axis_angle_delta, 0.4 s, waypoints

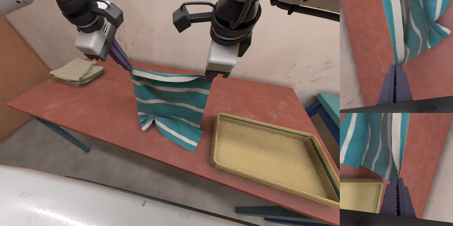R 489 -42 1082, 49 -3 -87, 87 -5 49, 3. L 505 251 1081, 49 -3 -87, -87 5 -49, 2. Base. Head 12 50. Camera 146 16 1290, 63 13 -77, 21 -98 0

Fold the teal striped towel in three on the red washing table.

right position: 2.7 -0.1 5.2; rotation: -0.03 -1.00 0.00 6.5; gripper: 0.0
left position: 2.8 -0.2 5.3; rotation: -0.09 -1.00 -0.01 6.2; gripper: 0.0
base: 0.1 0.0 0.0
head: -0.1 0.0
